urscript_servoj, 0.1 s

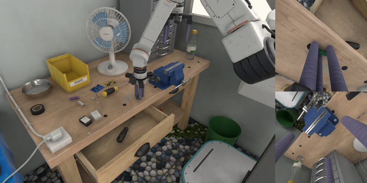R joints 137 11 59 99 112 84 -138, 511 49 440, 0 0 -100, 0 100 0, 116. L joints 133 -10 -9 113 43 -28 27, 531 262 171, 0 0 -100, -78 63 0, 23. Torso joints 639. Camera -23 814 763, 58 -57 -58, -69 -72 1
servoj([2.3911, 0.1942, 1.0318, 1.7205, 1.9464, 1.4595, -2.4084]) # right
rq_move(0) # right
servoj([2.3185, -0.1810, -0.1635, 1.9739, 0.7438, -0.4941, 0.4647]) # left
rq_move(205) # left
set_torso([0.639])

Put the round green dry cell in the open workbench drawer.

servoj([2.3186, -0.1801, -0.1638, 1.9745, 0.7434, -0.4948, 0.4644]) # left
rq_move(255) # left
